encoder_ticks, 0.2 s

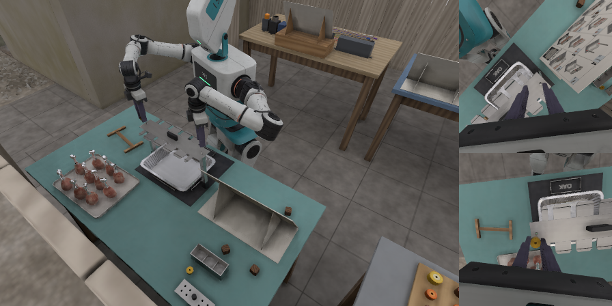R joints 109 18 -94 83 -72 95 -118, 477 -57 279, 0 0 -100, -6 100 0, 25. L joints 110 65 -82 123 -68 106 44, 340 270 299, 0 0 -100, 30 95 0, 38. Torso joints 386. Base. Camera 740 1065 1091, -40 -59 -70, -82 57 -1
3290,2255,981,2995,1227,3125,700,25,3303,2787,1110,3447,1277,3259,2554,38,386,0,0,2048

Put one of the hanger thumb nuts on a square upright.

3292,2263,967,3022,1230,3107,714,1,3302,2788,1109,3449,1275,3258,2554,38,388,0,0,2048
